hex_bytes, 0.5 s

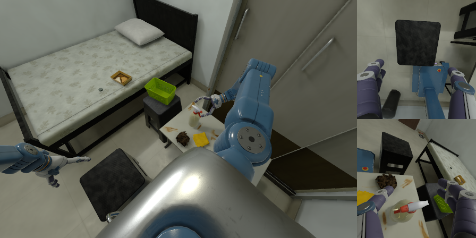R 158 695 519, -86 50 -13, -42 -54 73, 92, tips 0 -57 146, 12 52 147, -12 52 147. L -490 633 101, 0 100 0, 71 0 71, 126, tips 0 75 145, 12 -74 147, -12 -74 147. Camera 1488, 1 85 52, 100 -1 0

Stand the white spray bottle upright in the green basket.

6E06DD75055B78CB966BB80083C8038007BF8008007BF800800800800800800800000800800800800800800800800800
